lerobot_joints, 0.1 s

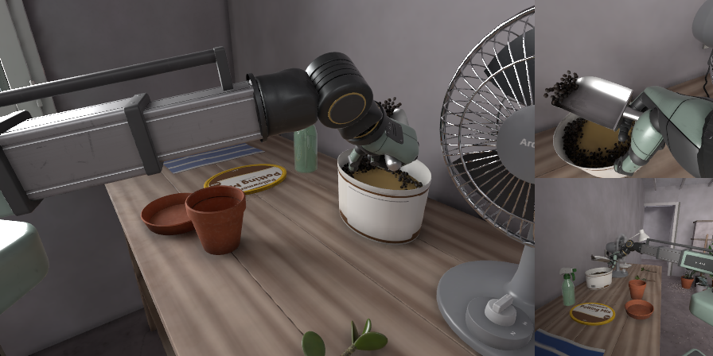R joints -25 97 121 104 28 -56 21, 677 421 152, -21 62 -76, 97 21 -10, 16, tips 3 6 123, 19 34 106, 6 39 65, -6 24 58. Torso joints 545. Camera 644 -182 390, -25 88 -41, 97 24 -6
{"j1.pos": -24.8, "j2.pos": 96.6, "j3.pos": 121.4, "j4.pos": 104.4, "j5.pos": 27.9, "j6.pos": -56.1, "j7.pos": 21.4, "grip.pos": 17, "thumb_x.pos": 3.5, "thumb_y.pos": 5.5, "thumb_z.pos": 123.5, "index_x.pos": 18.6, "index_y.pos": 33.9, "index_z.pos": 106.3, "middle_x.pos": 5.5, "middle_y.pos": 39.0, "middle_z.pos": 65.4, "ring_x.pos": -6.0, "ring_y.pos": 24.1, "ring_z.pos": 58.1, "t1.pos": 545.3}

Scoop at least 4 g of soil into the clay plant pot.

{"j1.pos": -24.4, "j2.pos": 95.7, "j3.pos": 116.4, "j4.pos": 99.5, "j5.pos": 31.6, "j6.pos": -53.4, "j7.pos": 21.0, "grip.pos": 19, "thumb_x.pos": 3.5, "thumb_y.pos": 5.6, "thumb_z.pos": 123.5, "index_x.pos": 18.5, "index_y.pos": 33.0, "index_z.pos": 105.9, "middle_x.pos": 5.2, "middle_y.pos": 44.6, "middle_z.pos": 65.3, "ring_x.pos": -5.9, "ring_y.pos": 23.3, "ring_z.pos": 55.4, "t1.pos": 545.3}
